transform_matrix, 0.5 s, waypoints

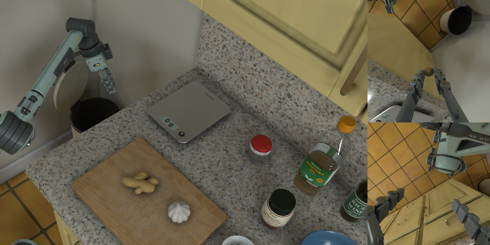R 333 -170 920, 0 0 -100, 0 100 0, 116. L 487 517 920, 28 10 -95, -27 96 2, 25. Camera 647 -410 1860, 6 64 -76, 99 3 11
right matrix: -1.000 -0.001 0.000 0.333 -0.001 1.000 0.001 -0.170 0.000 0.001 -1.000 0.920; gripper: 0.116
left matrix: -0.921 -0.266 0.285 0.487 -0.246 0.964 0.103 0.517 -0.302 0.025 -0.953 0.920; gripper: 0.025

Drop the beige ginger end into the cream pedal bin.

right matrix: -1.000 -0.001 0.000 0.333 -0.001 1.000 0.000 -0.170 0.000 0.000 -1.000 0.919
left matrix: -0.916 -0.343 0.209 0.422 -0.316 0.937 0.151 0.644 -0.247 0.073 -0.966 0.783; gripper: 0.019
